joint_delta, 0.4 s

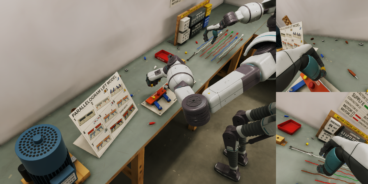R joints 114 79 -99 136 -137 71 -101, 583 -331 154, 0 1 -100, 97 -22 0, 39, tips 21 28 153, 34 87 155, 9 88 154. L joints 77 71 -66 125 29 -84 114, 662 381 95, 23 -12 -96, -59 -80 -4, 4, tips 22 -40 153, 24 -72 155, 9 -56 78. Torso joints 422. Base. Camera -5 1363 1085, 47 -58 -67, -78 -63 0

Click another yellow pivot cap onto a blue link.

R501499501500501501500501t500500500i500500500m500500500 L469552480592471545494496t503481494i503518493m500500500 B500500500
